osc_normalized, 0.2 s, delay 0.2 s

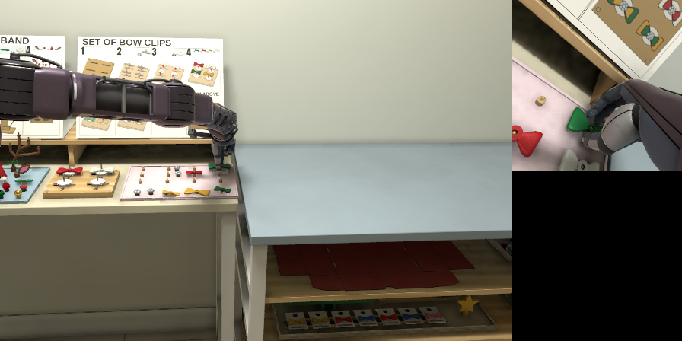R 665 -298 25, 8 4 -100, 95 31 8, 19, tips 13 23 104, 20 55 105, 6 55 105, -8 34 55, -18 33 50. Base. Camera -618 -817 578, 88 28 -38, 31 -95 3

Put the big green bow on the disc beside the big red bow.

[0.001, -0.002, -0.003, 0.000, 0.000, 0.000, 0.53, 0.000, 0.000, 0.000, 0.000, 0.000, 0.000, 0.000, 0.000, 0.000, 0.000, 0.000, 0.000, 0.000, 0.000, 0.000, 0.000, 0.000, 0.000]
